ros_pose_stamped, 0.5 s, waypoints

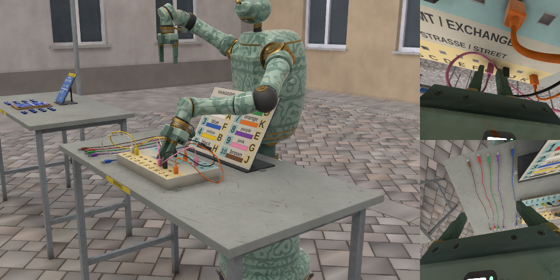R 417 -187 1234, 1 0 -100, -35 94 0, 110. L 555 341 922, 52 16 -84, -34 94 -4, 27. Base. Camera 850 1951 1395, -28 -93 -24, -96 29 -1
right_pose: {position: {x: 0.4167, y: -0.1873, z: 1.2342}, orientation: {x: -0.176, y: 0.984, z: 0.001, w: 0.003}}
right_gripper: {position: 0.1100}
left_pose: {position: {x: 0.5552, y: 0.3415, z: 0.9218}, orientation: {x: -0.169, y: 0.943, z: 0.032, w: 0.283}}
left_gripper: {position: 0.0270}
base: {forward: 0.0000, left: 0.0000, turn_left: 0.000}

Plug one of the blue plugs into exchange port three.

right_pose: {position: {x: 0.4177, y: -0.1867, z: 1.2333}, orientation: {x: -0.176, y: 0.984, z: 0.001, w: 0.002}}
left_pose: {position: {x: 0.5124, y: 0.3394, z: 1.0236}, orientation: {x: -0.172, y: 0.956, z: 0.026, w: 0.236}}
left_gripper: {position: 0.0383}
base: {forward: -0.0002, left: 0.0000, turn_left: 0.001}
